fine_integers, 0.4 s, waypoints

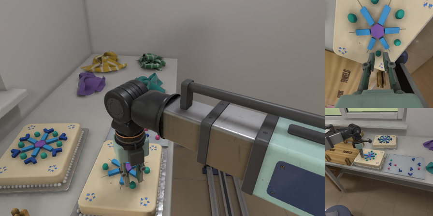R 561 242 85, 0 0 -100, -10 -100 0, 22. Base. Camera 208 379 538, 72 -44 -54, -51 -86 3
56124,24213,8488,31375,-1549,-36,2224,0,0,0

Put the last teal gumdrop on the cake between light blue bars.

71904,18033,9790,30722,-6677,35,2224,-1,3,-1
